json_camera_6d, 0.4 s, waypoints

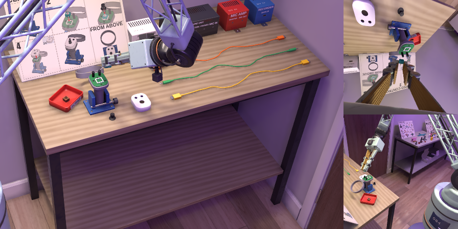R -199 -173 1848, -70 4 72, -71 13 -69, 16. Base. Camera 1342, 7 -72 -69
{"arm": {"position": [-0.199, -0.173, 1.848], "rotation": [0.126, 0.990, 0.062, -0.708, 0.133, -0.694], "gripper": 0.016}, "base": [0.000, 0.000, 0.000]}

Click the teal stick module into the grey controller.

{"arm": {"position": [-0.210, -0.147, 1.819], "rotation": [-0.056, 0.853, 0.520, -0.799, 0.274, -0.536], "gripper": 0.000}, "base": [0.000, 0.000, 0.000]}
